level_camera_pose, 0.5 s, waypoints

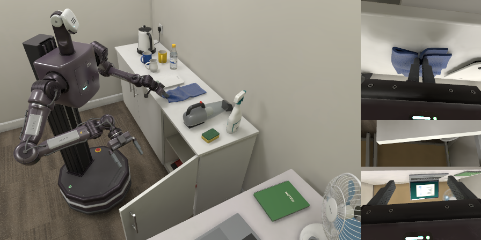R -214 926 819, 56 57 -60, 73 0 68, 110. L -72 1042 1529, 60 74 32, -47 0 88, 6. Camera 1802, 2 64 77, 100 -2 0
R447731455556557440573500568110 L482761632560574532453500588006

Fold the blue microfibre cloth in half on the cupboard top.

R446731455 L479762631560574532453500588004
